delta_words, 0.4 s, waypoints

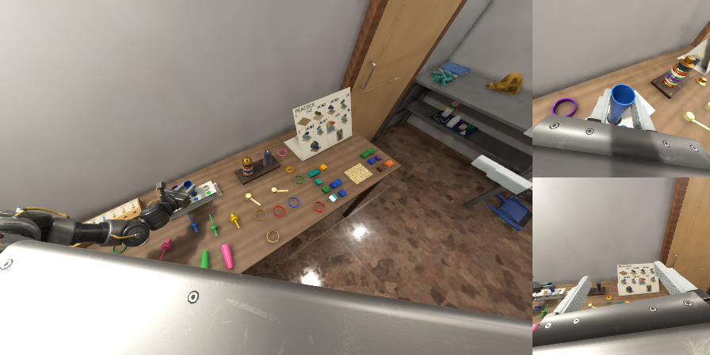R 441 231 227, -41 7 91, 88 -24 41, 110. L -354 687 432, 20 42 88, 98 0 -22, 34. Base. Head 8 55. Camera 816, 0 82 57, 100 0 0

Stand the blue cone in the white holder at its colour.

R right 0 L down 38 tipaway 0 close 3 B500500500 E499500
